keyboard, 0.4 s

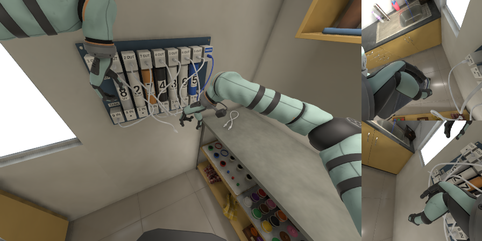R 37 325 360, -1 100 -1, -96 0 28, 31, tips 13 9 104, 13 69 105, 5 36 62. L -207 178 360, 22 87 45, 57 -48 66, 25, tips 13 -21 105, 18 -58 105, 4 -58 106. Base. Head 4 38. Camera 1503, 0 64 77, 100 0 0

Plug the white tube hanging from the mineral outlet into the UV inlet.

L> d7 f64 s16 k4 q9 l20
